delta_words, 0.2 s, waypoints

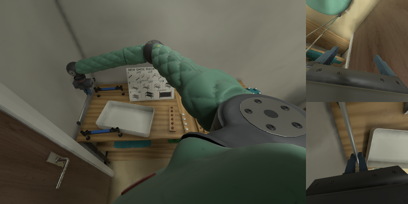R -475 638 616, 1 100 -2, 99 -1 11, 11. L -293 957 -185, -25 87 42, -90 -5 -44, 110. Base. Head -38 50. Camera 1653, 0 77 64, 100 0 0

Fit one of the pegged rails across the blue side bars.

R down 50 tipaway 1 cw 4 close 11 L right 0 tipaway 0 B500500500 E501500
